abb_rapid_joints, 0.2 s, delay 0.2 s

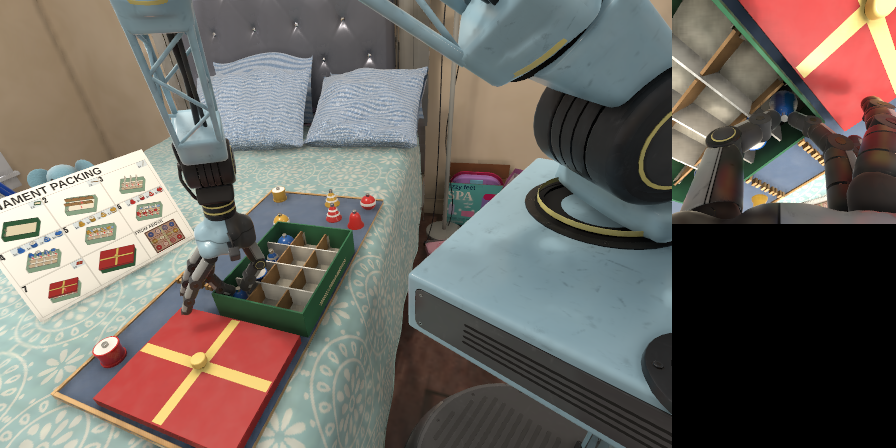R joints -51 49 -35 115 -118 -33 82, 604 253 77, 3 8 -100, 36 93 9, 8, tips 0 -17 175, 30 106 171, 0 15 177, -30 106 170. Torso joints 473. Base. Camera 9 462 570, 64 -55 -54, -70 -70 -12
MoveAbsJ [-51.1,49.3,-34.7,115.2,-117.6,-33.4,82.2], vmax, fine, tool0;
g_MoveTo 8.3;
Set_thumb [0.0,-16.5,175.5];
Set_index [30.3,105.9,170.5];
Set_middle [0.0,15.0,177.2];
Set_ring [-30.3,106.0,170.2];
Set_torso [473.5];
Set_base [0.0,0.0,0.0];

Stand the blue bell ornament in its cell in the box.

MoveAbsJ [-51.0,49.3,-34.7,115.2,-117.6,-33.3,82.1], vmax, fine, tool0;
g_MoveTo 7.2;
Set_thumb [0.0,-15.6,175.5];
Set_index [30.3,105.3,170.4];
Set_middle [0.0,15.9,177.2];
Set_ring [-30.3,105.7,170.8];
